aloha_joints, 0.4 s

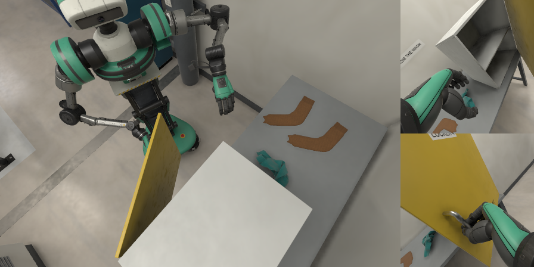R joints 6 37 -49 114 -39 -36 151, 453 -26 1037, 51 80 -32, 84 -54 -1, 0, tips 14 40 123, 21 48 125, 5 47 122, -12 54 121, -28 49 110. L joints 62 79 -49 121 71 -62 28, 479 273 1254, 17 -4 -98, -95 25 -18, 63, tips 15 -8 124, 21 -86 125, 4 -86 125, -12 -86 122, -27 -89 109. Torso joints 439. Base. Camera 853 9 1993, -37 15 -91, 48 87 -5
[1.082, 1.376, -0.851, 2.104, 1.246, -1.080, 0.491, 0.65, 0.015, -0.008, 0.124, 0.021, -0.086, 0.125, 0.004, -0.086, 0.125, -0.012, -0.086, 0.122, -0.027, -0.089, 0.109, 0.104, 0.654, -0.859, 1.991, -0.678, -0.629, 2.640, 0.00, 0.014, 0.040, 0.123, 0.021, 0.048, 0.125, 0.005, 0.047, 0.122, -0.012, 0.054, 0.121, -0.028, 0.049, 0.110, 0.439, 0.000, 0.000, 0.000]

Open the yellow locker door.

[1.084, 1.369, -0.852, 2.101, 1.242, -1.085, 0.491, 0.65, 0.015, -0.008, 0.124, 0.021, -0.086, 0.125, 0.004, -0.087, 0.125, -0.012, -0.086, 0.122, -0.027, -0.089, 0.109, -0.374, 0.707, -0.329, 2.051, -0.702, -0.074, 2.635, 0.00, 0.022, 0.080, 0.100, 0.019, 0.026, 0.112, 0.005, 0.041, 0.119, -0.012, 0.048, 0.118, -0.026, 0.047, 0.108, 0.439, 0.000, 0.000, 0.000]
